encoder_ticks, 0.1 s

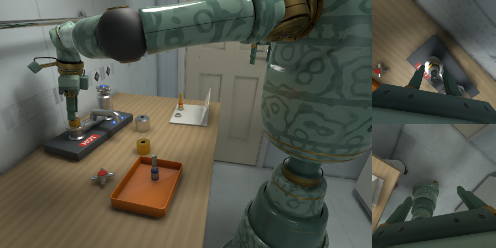R joints 93 54 -88 117 -127 111 -153, 414 -232 203, 0 0 -100, 0 -100 0, 110. L joints 61 74 -62 73 105 -97 99, 439 603 118, 3 12 -99, 95 -31 -1, 45. Torso joints 392. Base. Camera -266 698 409, 72 -53 -45, -58 -81 3
3103,2657,1050,3376,605,3313,307,110,2741,2893,1343,2883,3247,944,3180,45,392,0,0,2048

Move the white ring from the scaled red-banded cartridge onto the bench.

3103,2657,1050,3376,605,3313,307,110,2743,2893,1343,2883,3248,943,3180,20,392,0,0,2048
